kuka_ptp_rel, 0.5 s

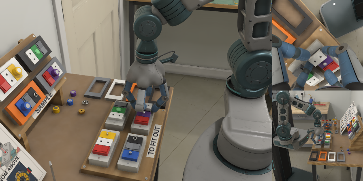R joints 72 -101 1 129 0 51 -78, 359 -18 911, 0 0 -100, -30 95 0, 48, tips 0 -33 129, 27 0 159, 0 34 127, -27 0 159. Torso joints 553. Base. Camera 37 584 1453, 41 -70 -58, -86 -51 0

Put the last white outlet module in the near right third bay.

PTP_REL {A1 0.00, A2 -0.02, A3 0.08, A4 0.06, A5 0.00, A6 -0.15, A7 0.01}
GRIP(47.7)
SET_index({index_x 11.3, index_y 0.0, index_z 2.1})
SET_ring({ring_x -11.1, ring_y 0.0, ring_z 2.0})
